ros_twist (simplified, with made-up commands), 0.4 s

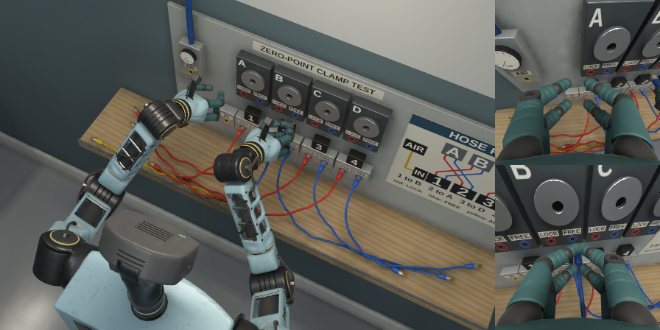R 604 -32 294, 90 -16 -41, -17 -99 1, 0, tips 19 -2 131, 19 7 132, -19 9 132, -19 -7 132. L 595 159 324, 84 -13 -53, -15 -99 0, 17, tips 19 17 131, 19 -16 131, -19 -16 131, -19 17 131. Base. Camera -240 -322 1559, 48 22 -85, 44 -90 2

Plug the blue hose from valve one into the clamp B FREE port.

right_twist: {linear: {x: 0.000, y: 0.000, z: 0.000}, angular: {x: 0.00, y: 0.00, z: 0.00}}
right_gripper: {position: 0.000}
right_thumb: {thumb_x: 0.000, thumb_y: 0.000, thumb_z: 0.000}
right_index: {index_x: 0.000, index_y: 0.000, index_z: 0.000}
right_middle: {middle_x: 0.000, middle_y: 0.000, middle_z: 0.000}
right_ring: {ring_x: 0.000, ring_y: 0.000, ring_z: 0.000}
left_twist: {linear: {x: 0.000, y: -0.001, z: 0.000}, angular: {x: 0.00, y: 0.00, z: 0.00}}
left_gripper: {position: 0.017}
left_thumb: {thumb_x: 0.000, thumb_y: 0.000, thumb_z: 0.000}
left_index: {index_x: 0.000, index_y: 0.000, index_z: 0.000}
left_middle: {middle_x: 0.000, middle_y: 0.000, middle_z: 0.000}
left_ring: {ring_x: 0.000, ring_y: 0.000, ring_z: 0.000}
cmd_vel: {linear: {x: 0.000, y: 0.000}, angular: {z: 0.000}}
